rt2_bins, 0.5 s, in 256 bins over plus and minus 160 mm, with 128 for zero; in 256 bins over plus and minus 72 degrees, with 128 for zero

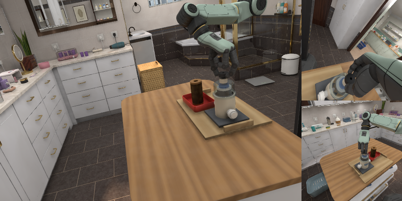R 426 377 993, 0 0 -100, -83 56 0, 32, tips 19 30 149, 31 81 150, 8 80 150, -13 48 80. Camera 532 1219 1271, 22 -90 -39, -97 -16 -18

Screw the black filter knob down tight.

0 128 128 127 127 127 47 221 129 136 126 127 122 127 128 123 127 128 128 124
